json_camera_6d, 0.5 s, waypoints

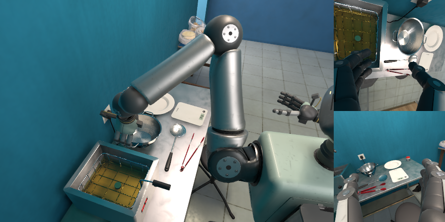R 533 -33 972, -83 -35 44, 56 -46 69, 126, tips 0 -75 145, 23 74 147, 0 74 147, -23 74 147. L -149 81 812, -12 43 89, 29 -84 45, 78, tips 0 51 145, 23 -45 147, 0 -45 147, -23 -45 147. Camera 1013, 2 -72 -70
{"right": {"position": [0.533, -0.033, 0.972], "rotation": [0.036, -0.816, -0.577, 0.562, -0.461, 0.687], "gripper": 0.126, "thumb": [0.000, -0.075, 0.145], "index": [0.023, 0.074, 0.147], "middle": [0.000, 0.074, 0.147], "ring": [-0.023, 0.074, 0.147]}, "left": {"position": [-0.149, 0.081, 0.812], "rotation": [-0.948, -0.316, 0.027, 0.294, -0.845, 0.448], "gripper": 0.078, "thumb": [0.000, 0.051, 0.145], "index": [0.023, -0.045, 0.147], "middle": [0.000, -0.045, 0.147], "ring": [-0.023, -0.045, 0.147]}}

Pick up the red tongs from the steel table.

{"right": {"position": [0.533, -0.033, 0.972], "rotation": [0.037, -0.815, -0.578, 0.561, -0.461, 0.687], "gripper": 0.126, "thumb": [0.000, -0.075, 0.145], "index": [0.023, 0.074, 0.147], "middle": [0.000, 0.074, 0.147], "ring": [-0.023, 0.074, 0.147]}, "left": {"position": [-0.075, 0.092, 0.961], "rotation": [-0.958, 0.221, -0.181, -0.279, -0.859, 0.429], "gripper": 0.074, "thumb": [0.000, 0.047, 0.145], "index": [0.023, -0.045, 0.147], "middle": [0.000, -0.045, 0.147], "ring": [-0.023, -0.045, 0.147]}}
